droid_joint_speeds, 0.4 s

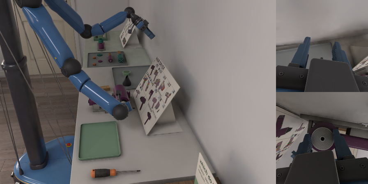R joints 38 28 38 54 -102 33, 491 -317 52, 16 88 -45, -94 0 -34, 48. L joints 3 33 84 27 -75 -16, 751 154 301, 64 -41 -65, -37 -91 20, 50. Torso joints 793. Base. Camera 369 -1476 802, 15 86 -49, 99 -17 1

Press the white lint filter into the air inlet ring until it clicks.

[-0.03, -0.05, 0.09, 0.02, -0.01, 0.05, 0.59, 0.00, 0.00, 0.00, 0.00, 0.00, 0.00, 0.47, 0.000, 0.000, 0.000, 0.000]
